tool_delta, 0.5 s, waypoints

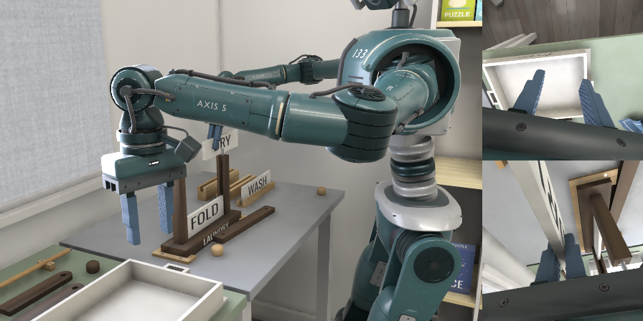R -97 348 1455, -20 91 -36, 89 1 -46, 8. L -139 282 648, 1 100 -1, -73 0 -68, 45. Base. Camera 560, 0 26 96, 100 2 0

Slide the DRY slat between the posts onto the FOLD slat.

R323590458500499500492 L500500500 B500500500
